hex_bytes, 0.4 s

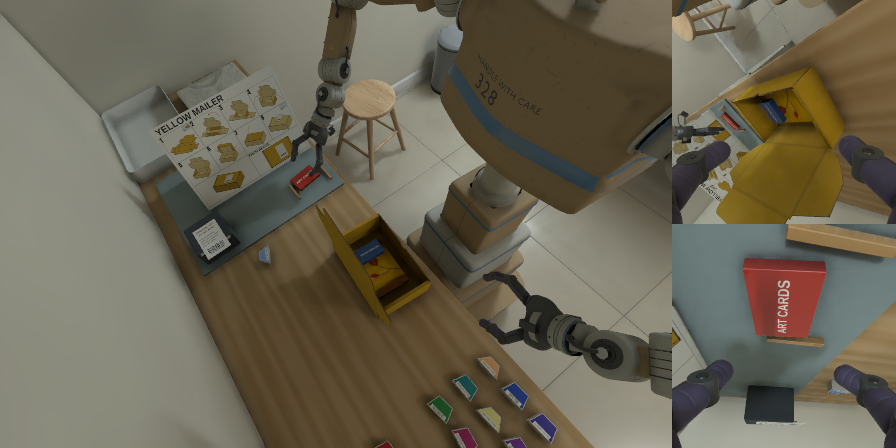R -210 868 695, -48 74 -46, 69 0 -72, 74, tips 0 -46 146, 0 45 147. L 231 719 189, -46 70 54, -10 57 -82, 80, tips 0 49 147, 0 -48 147. Base. Camera 950, -10 88 47, 99 11 0

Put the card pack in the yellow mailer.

98E7DD9AD8008008006958008008008008008008008008008008008005E5800800800800800800800800800
